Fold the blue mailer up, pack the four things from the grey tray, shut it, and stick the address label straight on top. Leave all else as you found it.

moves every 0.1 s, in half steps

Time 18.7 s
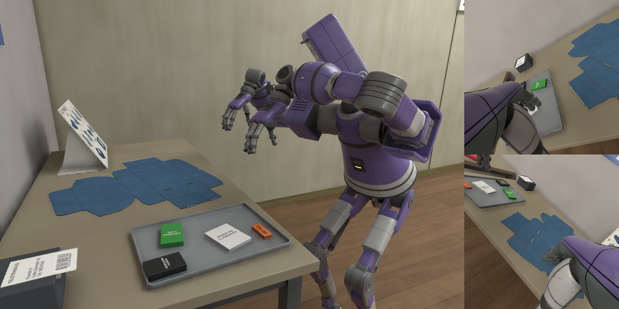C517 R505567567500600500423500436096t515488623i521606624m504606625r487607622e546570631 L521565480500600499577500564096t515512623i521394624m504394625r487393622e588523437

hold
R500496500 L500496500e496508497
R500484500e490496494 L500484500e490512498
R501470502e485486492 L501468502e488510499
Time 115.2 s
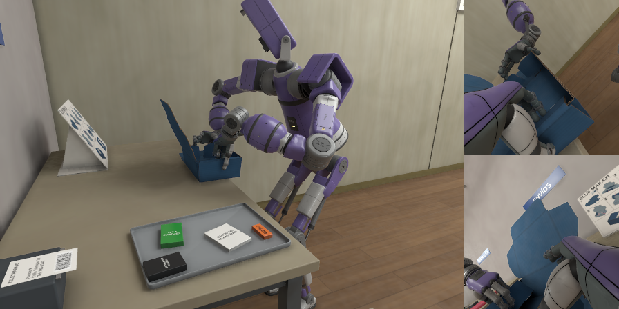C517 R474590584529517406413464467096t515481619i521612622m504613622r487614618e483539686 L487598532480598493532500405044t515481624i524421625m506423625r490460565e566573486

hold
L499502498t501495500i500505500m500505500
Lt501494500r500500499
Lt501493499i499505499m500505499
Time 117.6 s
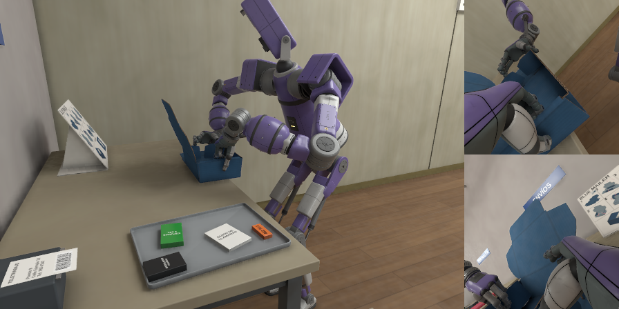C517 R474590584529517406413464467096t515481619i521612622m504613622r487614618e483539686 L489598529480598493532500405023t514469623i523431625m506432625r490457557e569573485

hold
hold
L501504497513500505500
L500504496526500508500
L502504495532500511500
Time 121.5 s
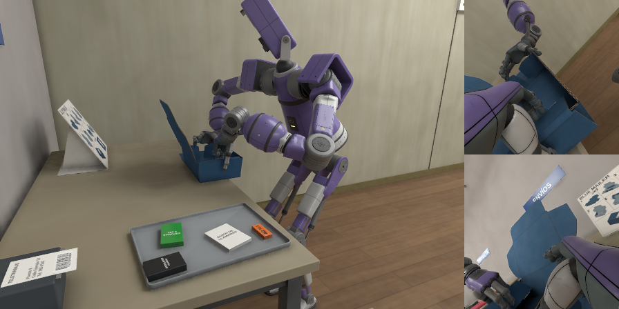C517 R474590584529517406413464467096t515481619i521612622m504613622r487614618e483539686 L487597533480598493532500405055t515490624i524417625m506421625r490460566e566573486

L502506495t500492500i500504500m500502500r500499499
L502506495m500502499r500499498
Lt501493499i499505500m500505499r500500498
Lt501492499i499506500m500506499r500500498
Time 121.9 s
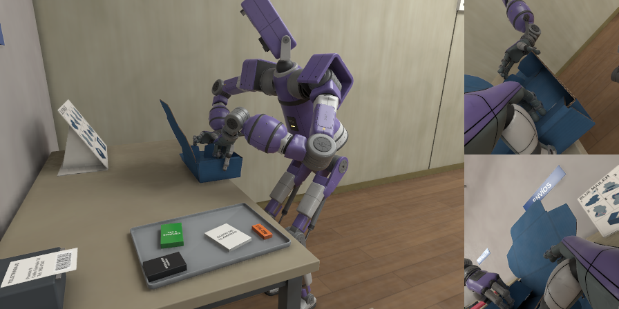C517 R474590584529517406413464467096t515481619i521612622m504613622r487614618e483539686 L488598532480598493532500405047t515484624i524420626m506424625r490459564e567573486

Lt501491499i499506499m500506499r500500498
Lt501490499i500506499m500506499r500499498
Lt501488498i500506499m500506499
Lt500488498i500506499m500507499r500500498
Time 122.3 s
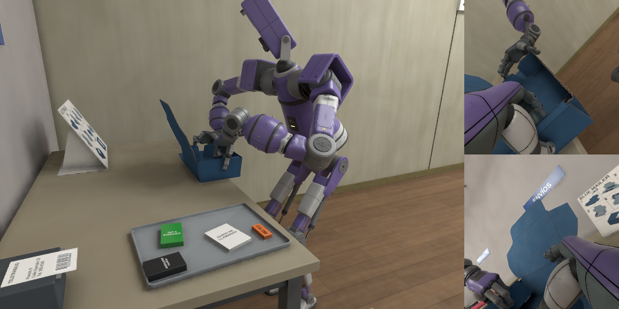C517 R474590584529517406413464467096t515481619i521612622m504613622r487614618e483539686 L488598532480598493532500405038t516479624i523425625m506427624r490459562e567573486

L500502500t500487498i500507500m500507499
L499502498t500487498i500507499m500508498
L501504497t501485497i500507499m500509498
L500504496t501484497i499508499m499510498r500499499
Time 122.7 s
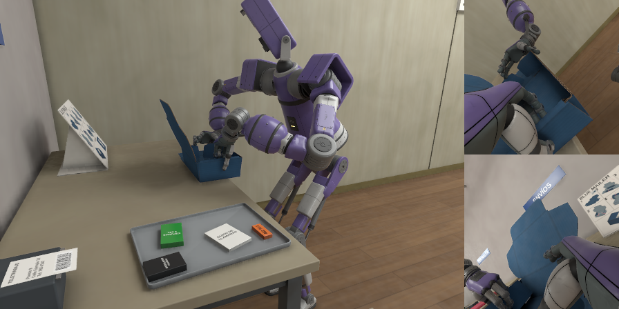C517 R474590584529517406413464467096t515481619i521612622m504613622r487614618e483539686 L488598532480598493532500405033t515477624i524427625m507429625r490459560e567573486

L502504495t501483496i499509498m499510497
L502504495t501482496i499510498m499511497
L502504495t501482495i499511498m500513496r500500499
L502504495t502481495i499511498
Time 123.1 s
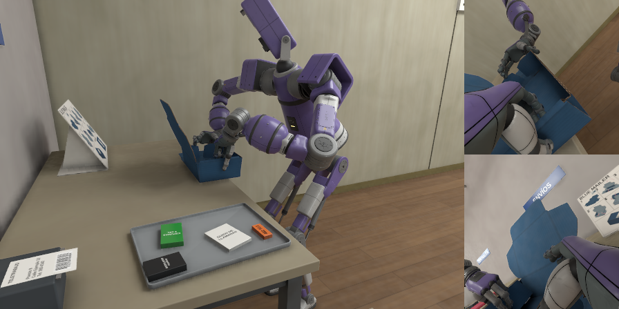C517 R474590584529517406413464467096t515481619i521612622m504613622r487614618e483539686 L488598531480598493532500405031t515475624i523428625m506430625r490458559e568573486

L501504493t502480494i499512497m500514495
Lt502479494i499512497r499499499
L502504495t502478494i499513497m499515495
L502502495t503477493m499516494r500500499
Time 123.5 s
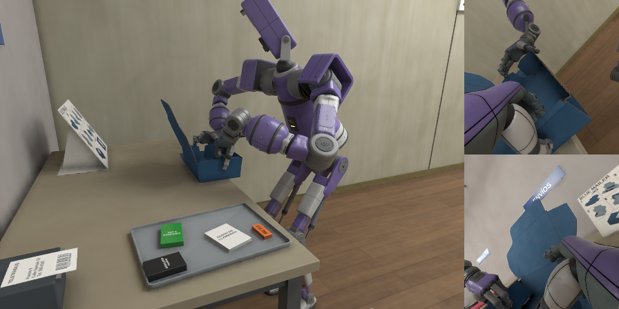C517 R474590584529517406413464467096t515481619i521612622m504613622r487614618e483539686 L488598530480598494532500405030t514474624i524429625m506430625r490457558e568573486

L503502492
Lt504475492i498513497m500516494r500500499
L502504495t504474492i498514497
L502504495t504473491i498514496m500517493r500499499
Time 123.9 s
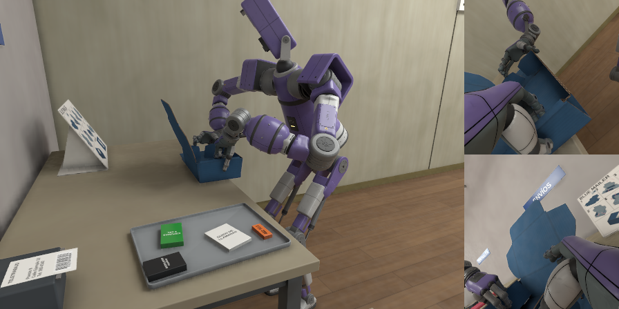C517 R474590584529517406413464467096t515481619i521612622m504613622r487614618e483539686 L488598529480598494532501405029t514474624i523430625m506431625r490457557e569573485

L502504495
L502504495
hold
hold
